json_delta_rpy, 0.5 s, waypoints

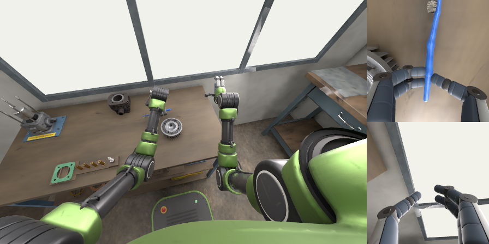R 677 -346 216, 98 -21 0, 0 0 100, 25, tips 0 -22 145, 12 21 146, -12 21 146. L 664 2 40, 1 0 -100, 99 13 1, 7, tips 0 13 128, 12 -11 130, -12 -11 130. Base. Camera 104 -17 709, 56 -12 -82, -22 -98 0

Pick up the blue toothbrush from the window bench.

{"right": {"position": {"x": -4.3, "y": 24.0, "z": 3.1}, "rotation": {"roll": 11.1, "pitch": 3.3, "yaw": 0.3}, "grip": 0.21, "thumb": {"thumb_x": 0.0, "thumb_y": -0.3, "thumb_z": 0.1}, "index": {"index_x": 0.0, "index_y": 0.3, "index_z": 0.1}, "middle": {"middle_x": 0.0, "middle_y": 0.3, "middle_z": 0.1}}, "left": {"position": {"x": 68.6, "y": 25.5, "z": 27.9}, "rotation": {"roll": -14.4, "pitch": -17.1, "yaw": 3.4}, "grip": 0.00, "thumb": {"thumb_x": 0.0, "thumb_y": -6.9, "thumb_z": -3.6}, "index": {"index_x": 0.0, "index_y": 5.6, "index_z": -3.1}, "middle": {"middle_x": 0.0, "middle_y": 5.4, "middle_z": -2.1}}, "base": {"forward": 0.2, "left": -0.1, "turn_left": 0.0}}
